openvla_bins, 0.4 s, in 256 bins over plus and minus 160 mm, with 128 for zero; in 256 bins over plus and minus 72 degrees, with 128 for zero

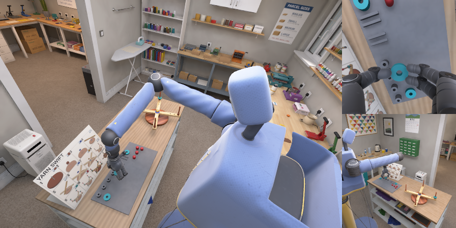R -360 393 1039, -13 75 65, 78 48 -40, 31, tips 0 -28 158, 15 26 160, -15 25 160. Base. Camera 1093, 13 -75 -65

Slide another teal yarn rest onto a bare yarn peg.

130 65 173 128 128 128 28 128 128 128 128 128 128 128 128 128 128 128 128
